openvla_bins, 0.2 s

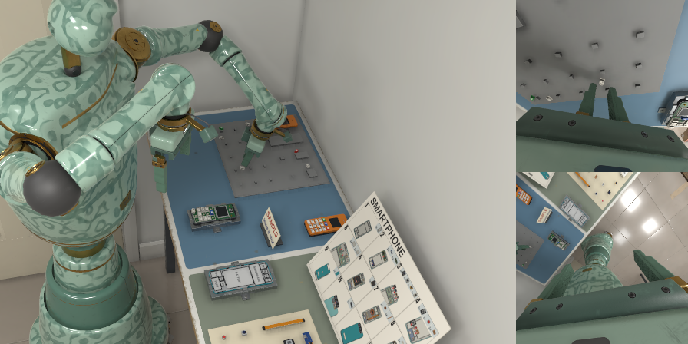R -173 -10 1374, -8 72 69, -31 64 -70, 110. L -36 -40 2088, -36 64 69, -19 67 -72, 22. Base. Camera 1465, 7 -72 -69

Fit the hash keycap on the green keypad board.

128 128 128 128 128 128 255 129 128 129 127 127 128 51 128 128 128
